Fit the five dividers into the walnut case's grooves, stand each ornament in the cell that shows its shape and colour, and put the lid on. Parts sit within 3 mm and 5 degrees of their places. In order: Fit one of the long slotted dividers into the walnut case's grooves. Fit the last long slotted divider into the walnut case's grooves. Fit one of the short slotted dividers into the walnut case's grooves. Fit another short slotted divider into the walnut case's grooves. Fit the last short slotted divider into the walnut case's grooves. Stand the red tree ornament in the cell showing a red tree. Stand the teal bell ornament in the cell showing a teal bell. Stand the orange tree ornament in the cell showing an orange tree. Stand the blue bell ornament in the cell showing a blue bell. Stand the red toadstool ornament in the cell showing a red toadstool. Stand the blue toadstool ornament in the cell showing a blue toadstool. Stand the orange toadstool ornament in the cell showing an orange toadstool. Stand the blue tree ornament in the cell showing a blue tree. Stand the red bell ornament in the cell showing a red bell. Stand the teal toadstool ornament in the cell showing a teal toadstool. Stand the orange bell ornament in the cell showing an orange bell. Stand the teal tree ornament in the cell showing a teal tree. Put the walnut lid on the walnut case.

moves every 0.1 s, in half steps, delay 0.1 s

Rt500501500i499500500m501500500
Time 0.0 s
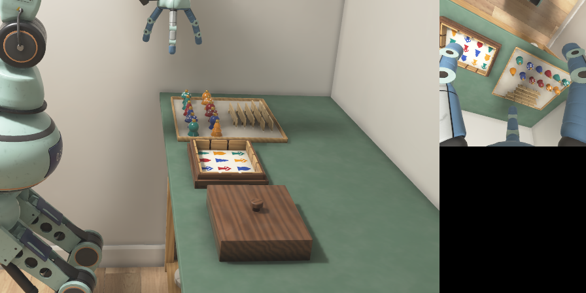C523 R477592641500600500493500600142t500418647i571541647m429541647e397500621

R500500500500506500500t500512500i490494500m510494500
R500500500500514500500
R500500500500524500500t500510499i491495499m509495499
R500500500500532500500t500507499i491495499m509495499
R500500500500538500500t500506500i490495500m510495500
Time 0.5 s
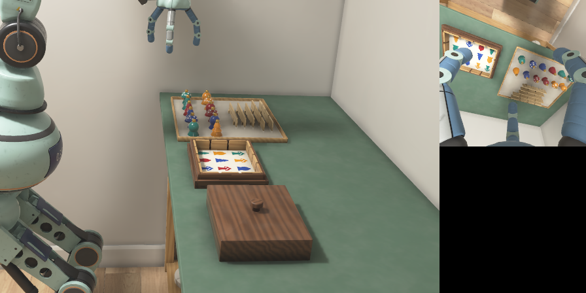C523 R477592641500600500507500600121t500431647i559534647m441534647e397500621

R500500500500540500500t500505500i490494500m510494500
R500500500500538500500t500506500i489494500m511494500
R500500500500538500500t500507500i490494500m510494500
R500500500500530500500t500508500i490494500m510494500
Rt500509500i490494500m510494500
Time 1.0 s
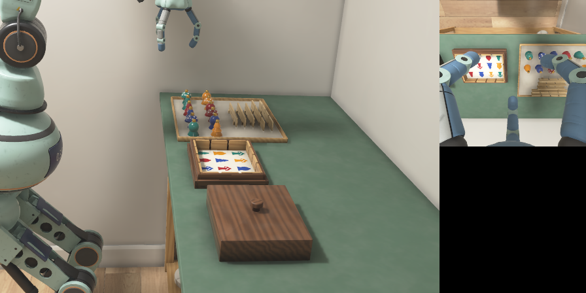C523 R477592641500600500541500591090t500441646i544526647m456525647e397500621

Rt500509500i490494500m510494500
R500500500500500500500t500509500i490494500m510494500
Rt500511500i490494500m510494500
Rt500512500i490494500m510494500
Rt500512500i489494500m511494500
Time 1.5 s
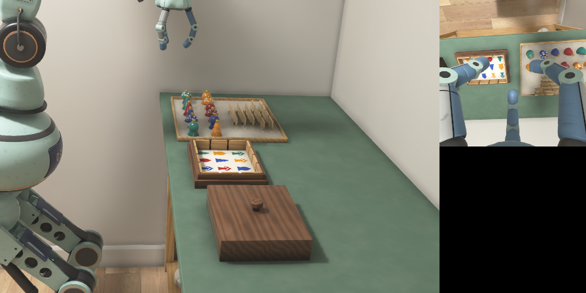C523 R477592641500600500544500590061t500454647i531518647m469518647e397500621

Rt500512500i489494500m511494500
Rt500512500i490494500m510494500
Rt500512500i495497500m505497500
Rt500512500i496497500m504497500
Rt500501500i496498499m504498499
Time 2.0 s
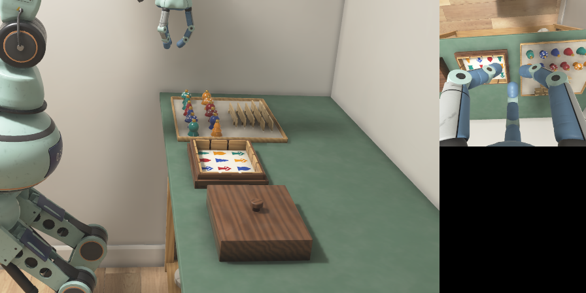C523 R477592641500600500544500590025t500476647i516510647m484509647e397500621

Rt500507496i487492493m513492493
Rt500503499i499499499m501499499
Rt500509498i493496497m507496497 B505503503
Rt500512495i489494493m511494493 B516509510
Rt500515493i483490489m517490489 B528516517
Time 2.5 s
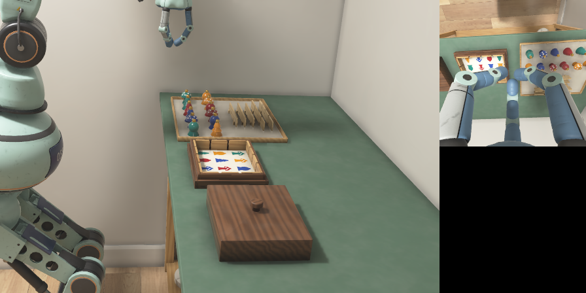C523 R477592642501600500543500590006t500485644i508504644m492504644e397500622

Rt500496503i508505504m492505504 B533520521
B529517518
B516510510
hold
hold
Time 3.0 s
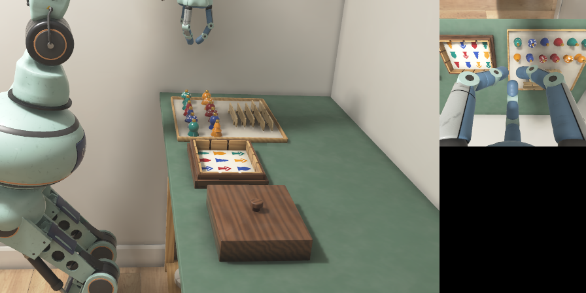C523 R490593657500600500538500592015t500484646i513507646m487507646e410500631

hold
hold
hold
hold
R517500515
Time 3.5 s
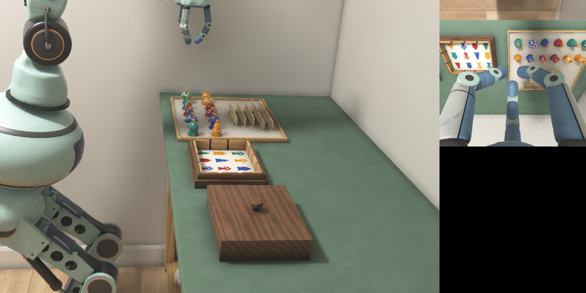C523 R488592656500600500539500592016t500484646i514508646m486508646e410500631

R540500532
R562500550
R574500561
R581502566500500497500
R583502567
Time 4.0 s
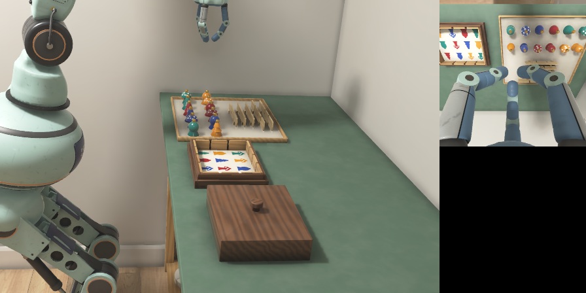C523 R500592665500600500539500592016t500484646i514508646m486508646e423503636

R583500567502500496500
R585500568
R582500568
R585502568502500496500
R585502568
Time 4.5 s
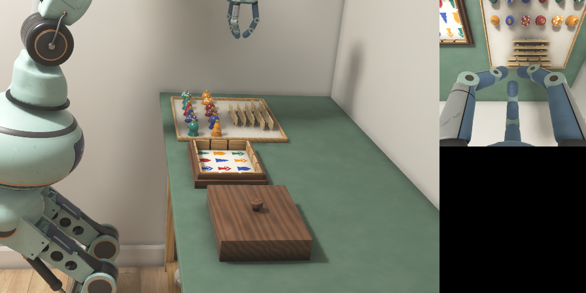C523 R525592685502600500539500592016t500484646i514508646m486508646e444515647

R581504566
R573524560500500497500
R560550550502500496500
R544576536502500496500
R531592524
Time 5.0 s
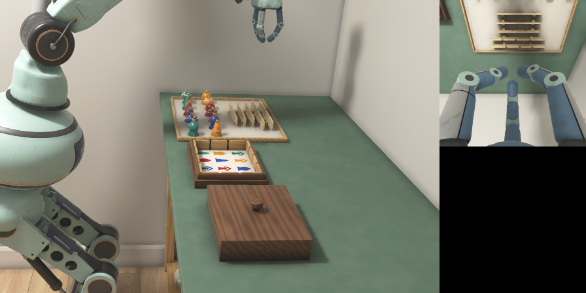C523 R544599701503600500539498592016t500484646i514508646m486508646e463536660

R524604517502500496500
R517606512
R511606507500500497500
R507606505
R502606503500500497500
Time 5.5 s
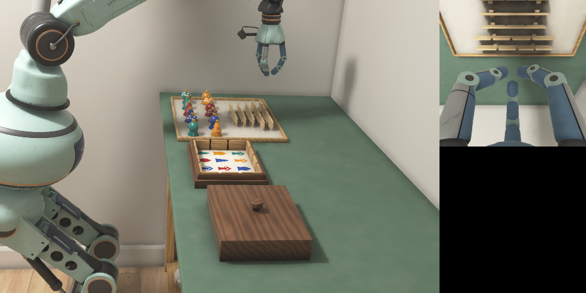C523 R549628705505600501539498592016t500484646i514508646m486508646e470547664

R501598502
R500580500
R501558502
R500532500
hold
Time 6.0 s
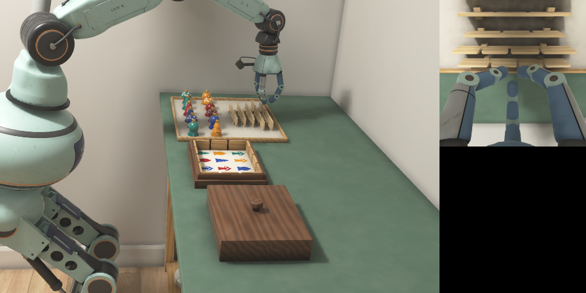C523 R549649705506600501539497592016t500484646i514508646m486508646e474556666

hold
hold
R502520499
R502538499
R502540499
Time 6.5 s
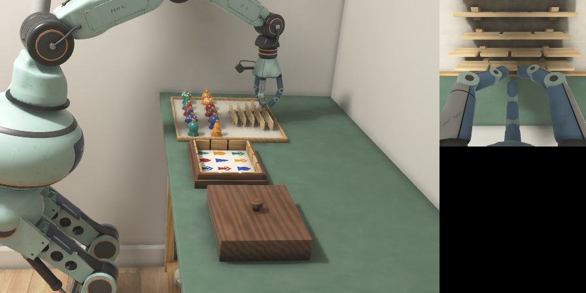C523 R550652705506600501539497592016t500484646i514508646m486508646e474557666

R500530500
R500516500
R500506500
hold
hold
Rt500504500i496498500m504498500
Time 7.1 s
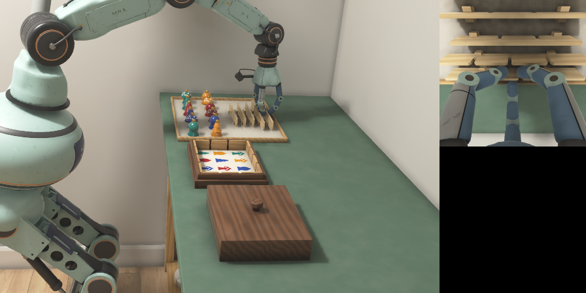C523 R550658705506600501539497592016t500484646i514508646m486508646e476560667

hold
Rt500505500i496498500m504498500
Rt500505500i496498500m504498500
Ri496498500m504498500
Rt500505500i495497500m500500499
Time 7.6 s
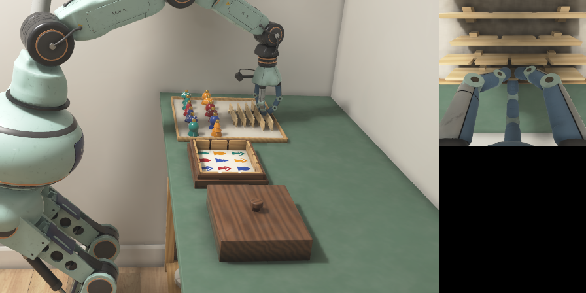C523 R550658705506600501539497592007t500489647i510506647m489506647e476560667

Rt500505500i500500499m500500499
Ri498499499m503498499
Rt500509494i487493492m516491492
Rt500518487i476486482m527484481
Rt500524482i469482473m533480472
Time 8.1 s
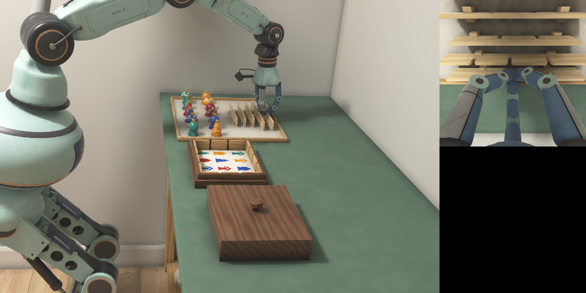C523 R550658705506600501539497592001t500493647i506503646m490506647e476560667

Ri471484474m532481472
R500490500
R500472500
R499448496
R497428490
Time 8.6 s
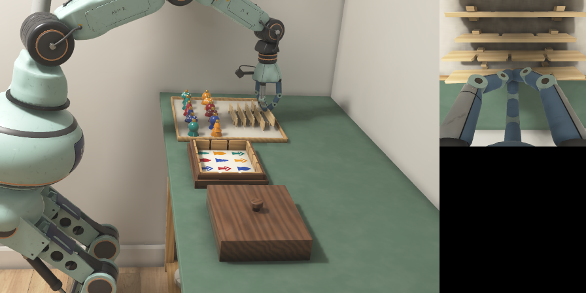C523 R550654705506600501539497592000t500494646i506502645m491505647e475559667

R492426471
R483444442
R477466419
R472484407
R472496403
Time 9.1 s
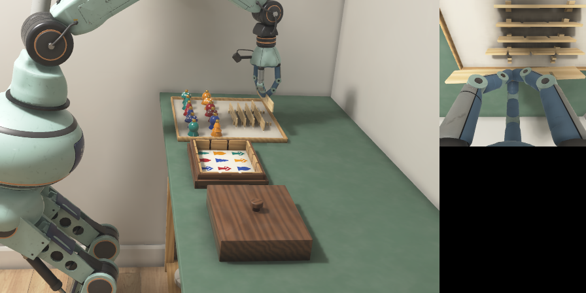C523 R546639691507600501538496592000t500494646i506502645m491505647e470543659

R469500400
R470500401
R472500403
R472500403
R472500403
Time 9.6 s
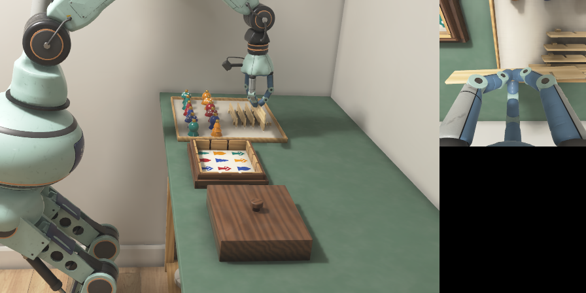C523 R538639664507600501538496592000t500494646i506502645m491505647e464530646

R470498401
R472498403
R470500401
R472500403
R472500403
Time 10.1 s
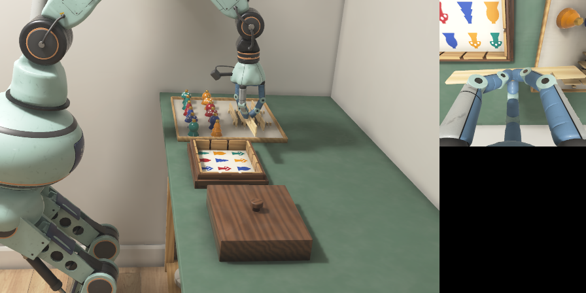C523 R530639637506600501538496592000t500494646i506502645m491505647e458523635

R472500403
R473508404
R474518409
R479528428
R487536457
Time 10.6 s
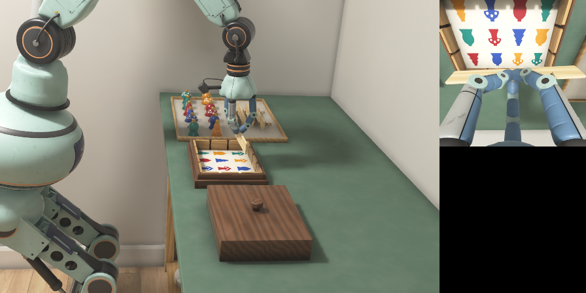C523 R522642612506600501538496592000t500494646i506502645m491505647e455520625

R495532481
hold
hold
R498500501
hold
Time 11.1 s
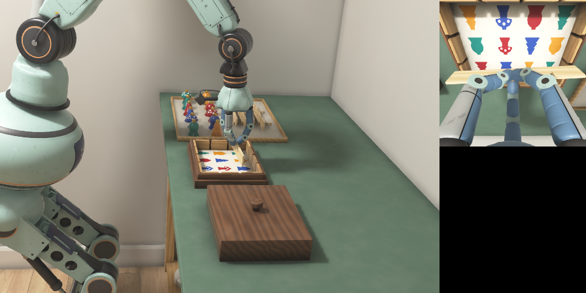C523 R521647608506600501538497592000t500494646i506502645m491505646e457523622

R500504500500502500500
R500512500503506500500
R500518500504508502500
R500520500
R500524500
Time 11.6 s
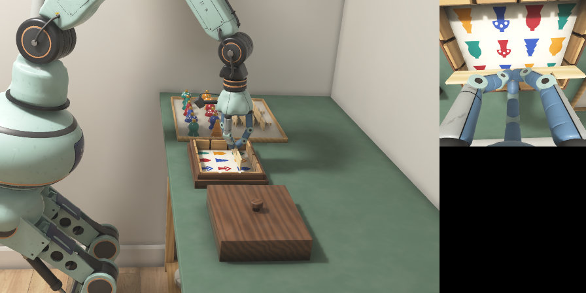C523 R521650608505600502542496591000t500494646i506502645m491505646e459524621

R500530500
R500534500
R500530500
R500520500
R500508500
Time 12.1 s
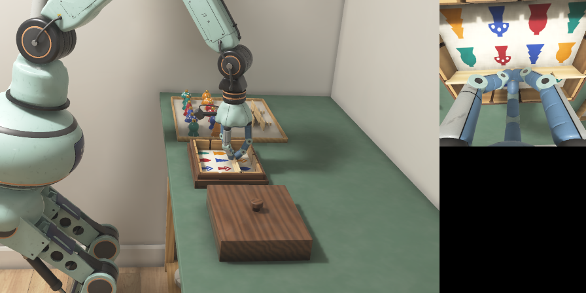C523 R521658608505600502542496591000t500494646i506502645m491505646e463528621

hold
hold
Rt500512493i484491489m517490489
R500500500t500499500i499500500m501500500
Rt500498500i502501500m498501500
R500500500t500496500i503502500m497502500
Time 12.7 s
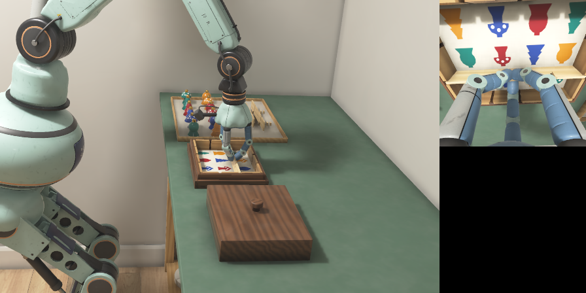C523 R521658608505600502542496591002t500492646i507502646m490506647e463528621

R500496500t500494500i506504500m495503499
R500490500t500494500i506504500m495503499
R500472500i505504501m498501500
R501454504t500498500
R506444523t500499500
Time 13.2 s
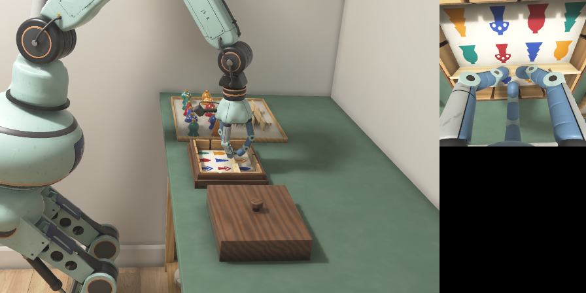C523 R521653608505600502542496591016t500485646i513507646m485509646e462527621

R510446548m501499500
R517464576
R522484595500498500500
R522496602
R522500602
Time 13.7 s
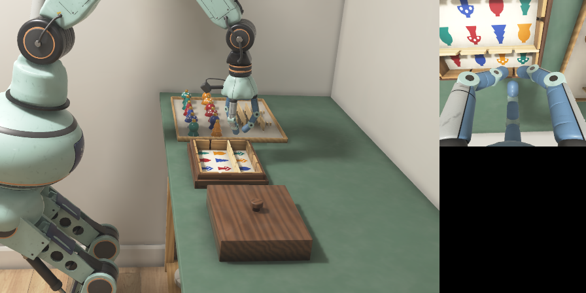C523 R525644626506600502541496591016t500484646i514508646m486508647e457522628

R522500602500498500500
R522500602
R522500602502498499500
R523500604500498497500
R522500602
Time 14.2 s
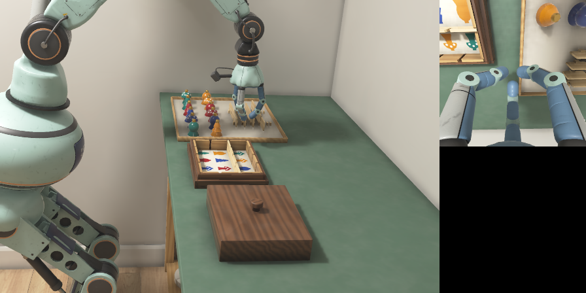C523 R531644651506600501540496591016t500484646i514508646m486508647e461526639

R523500604500498500500
R523500604
R523500604502498499500
R523500604500498497500
R522502602
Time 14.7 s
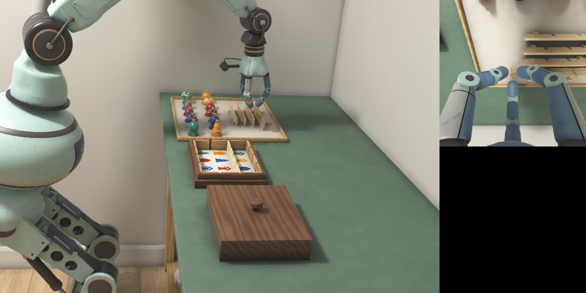C523 R537644682506600501539497592016t500484646i514508646m486508647e465534652

R521508601
R519516592
R516526569
R509532541
R505522516
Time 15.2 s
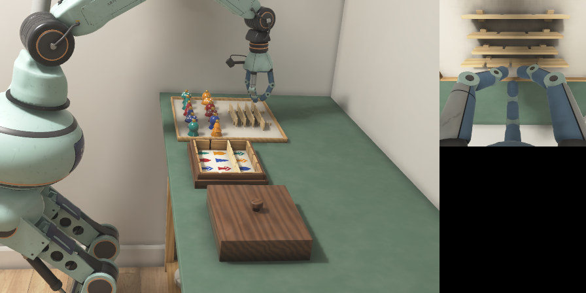C523 R542647704506600500539497592016t500484646i514508646m486508647e470547665

R501508504
hold
R500498500500498500500
hold
R500500500
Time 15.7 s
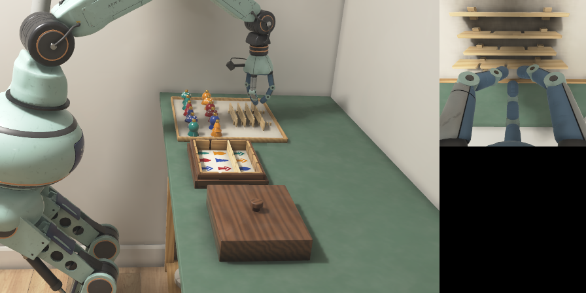C523 R543650706507600501538497593016t500484646i514508646m486508647e470549666

R500504500
R500520500
R502538499
R502540499
R500530500
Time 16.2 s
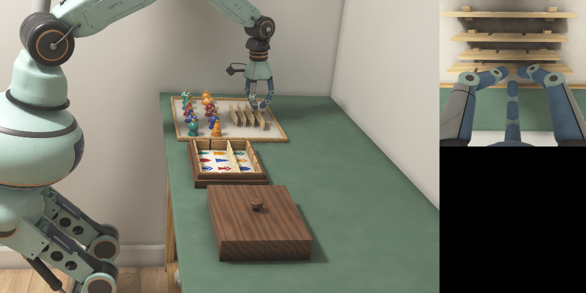C523 R543655706506600501538497593016t500484646i514508646m486508647e472552667

R500516500
hold
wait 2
Rt500504500i496498500m504497500
hold
Rt500504500i496498500m504497500
